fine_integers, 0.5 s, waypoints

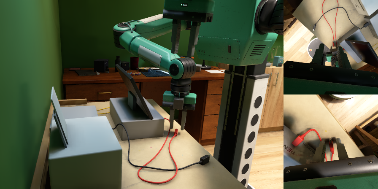R 443 120 29, 0 0 -100, -68 74 0, 28. L 569 249 315, -2 -9 -100, 37 -93 7, 34. Camera 988 694 372, -53 -80 -28, -84 55 4
44328,12015,2893,11405,-29265,33,2774,56867,24853,31487,30055,5693,-531,3373

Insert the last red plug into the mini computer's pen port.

44410,12038,1682,11405,-29289,25,2774,56851,24860,31490,30055,5693,-529,3373
